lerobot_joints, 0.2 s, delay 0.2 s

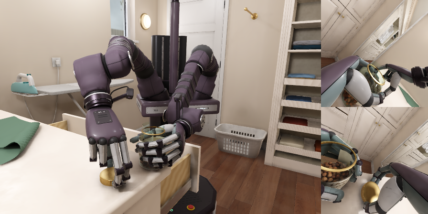R joints 15 64 14 36 -16 44 -29, 832 -366 876, 0 0 -100, 96 29 0, 53, tips 16 6 140, 25 74 140, 6 75 140, -10 37 57, -23 36 52. L joints -33 83 -8 61 -14 -37 86, 784 -304 921, 21 -97 -12, -98 -21 0, 28, tips 16 -12 139, 21 -59 139, 4 -49 140, -12 -66 135, -27 -82 121. Torso joints 499. Camera 1293 -356 1134, -95 20 -22, 20 98 1
{"right_j1.pos": 15.1, "right_j2.pos": 64.2, "right_j3.pos": 14.0, "right_j4.pos": 36.2, "right_j5.pos": -16.2, "right_j6.pos": 44.4, "right_j7.pos": -28.6, "right_grip.pos": 47, "right_thumb_x.pos": 15.7, "right_thumb_y.pos": 5.9, "right_thumb_z.pos": 140.0, "right_index_x.pos": 24.6, "right_index_y.pos": 73.6, "right_index_z.pos": 140.3, "right_middle_x.pos": 6.5, "right_middle_y.pos": 74.9, "right_middle_z.pos": 140.3, "right_ring_x.pos": -9.7, "right_ring_y.pos": 36.5, "right_ring_z.pos": 57.3, "right_little_x.pos": -23.4, "right_little_y.pos": 35.7, "right_little_z.pos": 51.6, "left_j1.pos": -32.6, "left_j2.pos": 82.6, "left_j3.pos": -7.8, "left_j4.pos": 60.6, "left_j5.pos": -13.5, "left_j6.pos": -36.8, "left_j7.pos": 86.4, "left_grip.pos": 24, "left_thumb_x.pos": 15.8, "left_thumb_y.pos": -11.5, "left_thumb_z.pos": 139.4, "left_index_x.pos": 20.5, "left_index_y.pos": -58.9, "left_index_z.pos": 138.6, "left_middle_x.pos": 4.2, "left_middle_y.pos": -49.4, "left_middle_z.pos": 139.8, "left_ring_x.pos": -12.3, "left_ring_y.pos": -66.2, "left_ring_z.pos": 135.3, "left_little_x.pos": -27.4, "left_little_y.pos": -81.9, "left_little_z.pos": 120.6, "t1.pos": 498.6}

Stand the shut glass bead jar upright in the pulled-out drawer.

{"right_j1.pos": 14.4, "right_j2.pos": 60.4, "right_j3.pos": 13.3, "right_j4.pos": 39.0, "right_j5.pos": -15.6, "right_j6.pos": 45.4, "right_j7.pos": -27.6, "right_grip.pos": 34, "right_thumb_x.pos": 16.4, "right_thumb_y.pos": 28.7, "right_thumb_z.pos": 136.8, "right_index_x.pos": 22.0, "right_index_y.pos": 60.5, "right_index_z.pos": 137.4, "right_middle_x.pos": 6.3, "right_middle_y.pos": 61.9, "right_middle_z.pos": 136.3, "right_ring_x.pos": -9.8, "right_ring_y.pos": 36.6, "right_ring_z.pos": 57.3, "right_little_x.pos": -23.4, "right_little_y.pos": 35.8, "right_little_z.pos": 51.5, "left_j1.pos": -32.5, "left_j2.pos": 82.5, "left_j3.pos": -7.8, "left_j4.pos": 60.7, "left_j5.pos": -13.6, "left_j6.pos": -36.8, "left_j7.pos": 86.5, "left_grip.pos": 10, "left_thumb_x.pos": 15.6, "left_thumb_y.pos": -27.5, "left_thumb_z.pos": 137.5, "left_index_x.pos": 20.0, "left_index_y.pos": -47.0, "left_index_z.pos": 136.2, "left_middle_x.pos": 4.2, "left_middle_y.pos": -36.5, "left_middle_z.pos": 136.0, "left_ring_x.pos": -12.3, "left_ring_y.pos": -63.8, "left_ring_z.pos": 135.2, "left_little_x.pos": -27.4, "left_little_y.pos": -80.9, "left_little_z.pos": 120.6, "t1.pos": 498.6}
